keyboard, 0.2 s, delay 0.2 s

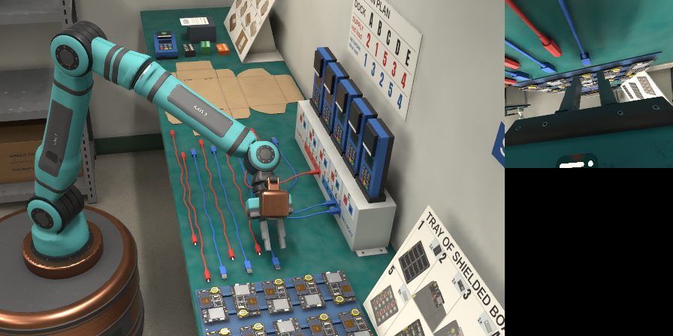R 89 1047 1168, 16 67 -72, 98 0 22, 27. Base. Camera 1098, 2 57 82, 100 -3 0

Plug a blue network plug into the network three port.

> f9 s1
